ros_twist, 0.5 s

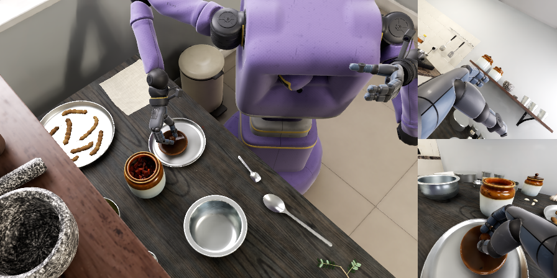R 354 -434 49, 30 48 -82, 85 -53 -1, 15, tips 17 23 106, 26 54 106, 7 54 106. L 460 42 503, 9 -99 9, -95 -11 -28, 83, tips 17 11 104, 26 -92 107, 7 -92 107. Camera 1010 -272 1155, -51 -3 -86, -4 100 -1

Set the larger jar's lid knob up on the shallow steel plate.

right_twist: {linear: {x: 0.000, y: 0.000, z: -0.025}, angular: {x: 0.00, y: 0.00, z: 0.00}}
right_gripper: {position: 0.000}
right_thumb: {thumb_x: 0.000, thumb_y: 0.000, thumb_z: 0.000}
right_index: {index_x: 0.000, index_y: 0.000, index_z: 0.000}
right_middle: {middle_x: 0.000, middle_y: 0.000, middle_z: 0.000}
left_twist: {linear: {x: -0.001, y: 0.001, z: 0.000}, angular: {x: 0.00, y: 0.00, z: 0.00}}
left_gripper: {position: 0.083}
left_thumb: {thumb_x: 0.000, thumb_y: 0.000, thumb_z: 0.000}
left_index: {index_x: 0.000, index_y: 0.000, index_z: 0.000}
left_middle: {middle_x: 0.000, middle_y: 0.000, middle_z: 0.000}
